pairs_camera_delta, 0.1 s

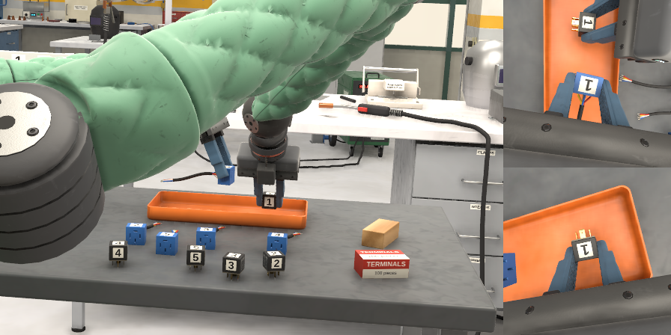R 34 61 1601, 3 75 66, 99 7 -13, 27. L -51 4 1606, 35 93 9, -26 19 -95, 31. Camera 428, 4 -98 -20

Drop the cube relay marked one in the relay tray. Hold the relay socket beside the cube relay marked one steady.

R: position x=+1 y=+17 z=+3 rotation rx=+0.1 ry=+0.0 rz=+0.0 grip=-26 | L: position x=+0 y=+1 z=+1 grip=-10
